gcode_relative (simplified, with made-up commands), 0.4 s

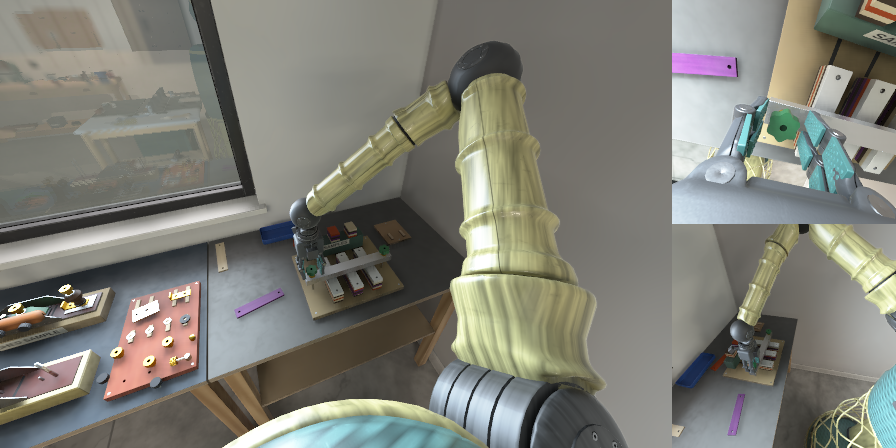R 629 -284 112, 0 -1 -100, -23 -97 1, 50. Base. Camera 122 -48 758, 65 -43 -63, -55 -83 0

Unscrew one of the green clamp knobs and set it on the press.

G91 G1 X-0.7 Y-0.2 Z-0.2 A0.0 B0.0 C-29.2 S49.9
